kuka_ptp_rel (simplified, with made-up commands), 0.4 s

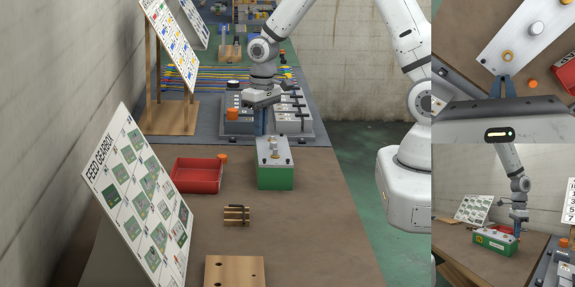R joints 23 24 121 0 35 -167, 469 -172 80, 0 0 -100, 59 81 0, 9. Torso joints 525. Base. Camera 408 1660 672, 9 -94 -33, -99 -10 1

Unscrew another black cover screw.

PTP_REL {A1 0.11, A2 0.27, A3 -0.22, A4 0.41, A5 0.24, A6 17.97}
GRIP(23.6)
